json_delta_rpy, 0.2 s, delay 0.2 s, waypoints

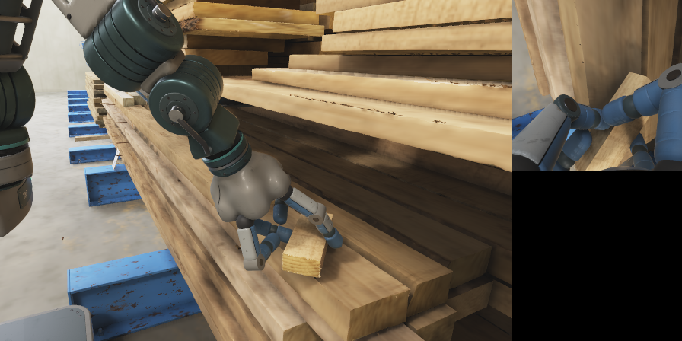R 536 -376 679, 55 5 -84, 55 -77 32, 46, tips 0 11 144, 20 0 125, 0 76 162, -20 0 125. Camera 277 -786 938, 43 85 -30, 89 -45 2

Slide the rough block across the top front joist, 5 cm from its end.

{"arm": {"position": {"x": 20.0, "y": -15.8, "z": 0.0}, "rotation": {"roll": 1.0, "pitch": -1.5, "yaw": -17.1}, "grip": 0.19, "thumb": {"thumb_x": 0.0, "thumb_y": 8.9, "thumb_z": -8.2}, "index": {"index_x": 0.3, "index_y": 0.0, "index_z": 0.5}, "middle": {"middle_x": 0.0, "middle_y": -19.1, "middle_z": 1.9}, "ring": {"ring_x": -0.3, "ring_y": 0.0, "ring_z": 0.5}}}
